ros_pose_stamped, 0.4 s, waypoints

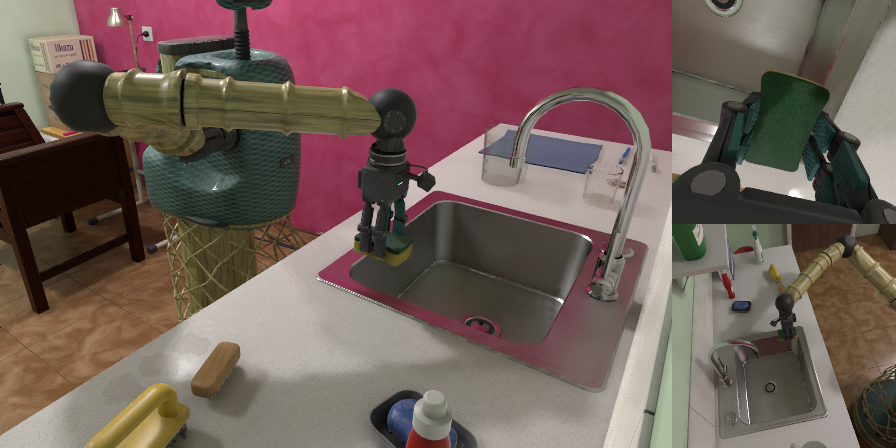R 720 -335 991, 0 0 -100, 0 -100 0, 53. Camera 1120 -1051 1429, -52 73 -45, 81 58 1
pose: {position: {x: 0.7197, y: -0.3354, z: 0.9907}, orientation: {x: 1.000, y: 0.002, z: -0.002, w: 0.002}}
gripper: {position: 0.0531}

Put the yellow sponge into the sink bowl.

pose: {position: {x: 0.7560, y: -0.2688, z: 0.9320}, orientation: {x: 1.000, y: 0.002, z: 0.001, w: 0.000}}
gripper: {position: 0.0517}
